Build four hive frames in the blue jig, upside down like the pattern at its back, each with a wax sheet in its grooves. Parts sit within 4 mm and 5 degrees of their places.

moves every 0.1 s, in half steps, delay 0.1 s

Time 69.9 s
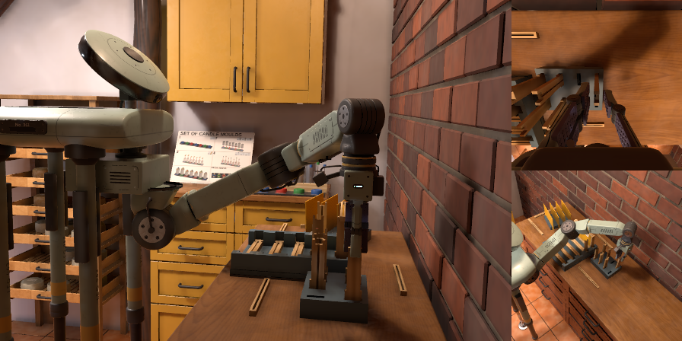C506 R546561500500600500482500402024e513530578

R500566500
R500552500
R500532500
R500518500
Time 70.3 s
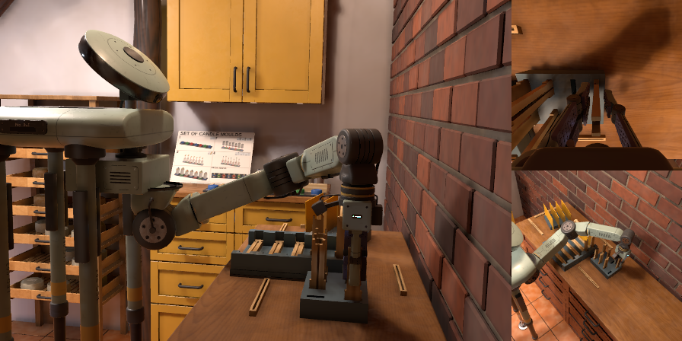C506 R546574500500600500482500402024e517536582

hold
hold
R500498500500500500476
hold
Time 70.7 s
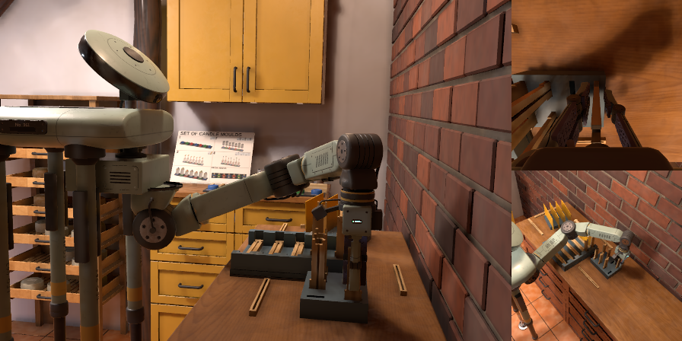C506 R546576500500600500482500402024e517537582

R500500500
hold
hold
hold
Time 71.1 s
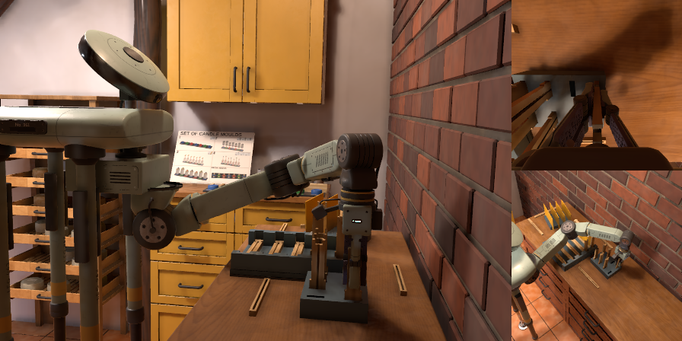C506 R546575500500600500482500402009e517537582

hold
hold
R500496500
R500478500
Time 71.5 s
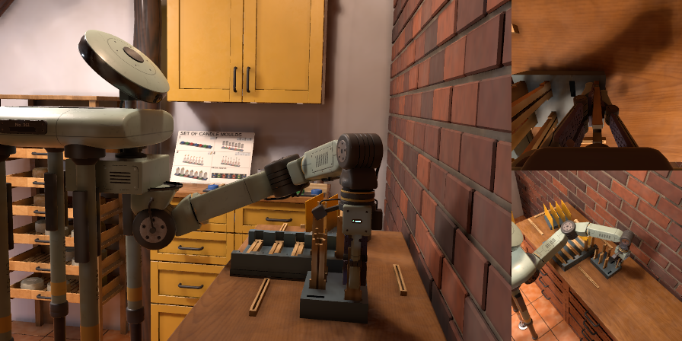C506 R546575500500600500482500402009e517537582

R500458500
R498444501
R498446501
R500464500
